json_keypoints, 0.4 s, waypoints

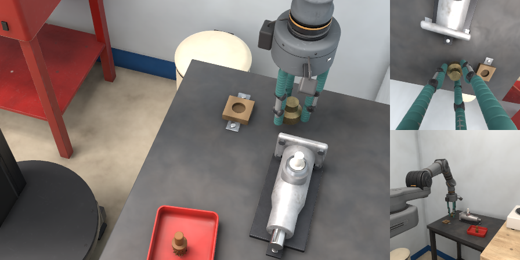R 655 134 41, 0 0 -100, -54 -84 0, 40. Camera 687 -506 792, -19 57 -80, 95 31 0
{"arm": {"points": [654.5, 134.1, 160.6, 671.0, 158.8, 40.4, 638.1, 108.2, 40.7]}}

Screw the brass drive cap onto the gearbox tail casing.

{"arm": {"points": [667.2, 84.6, 236.4, 680.8, 105.5, 116.3, 652.8, 62.5, 116.6]}}
